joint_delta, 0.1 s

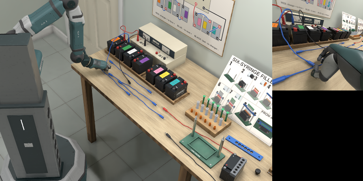R joints 69 54 131 -52 41, 258 -422 801, 47 -12 -88, -19 -98 3, 8, tips 17 30 106, 18 63 107, 6 43 74. Torso joints 677. Base. Camera -1459 -512 2226, 73 -5 -68, -5 -100 2

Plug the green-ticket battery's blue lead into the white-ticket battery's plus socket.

R496503492507498499i500500500m501501500 B500500500
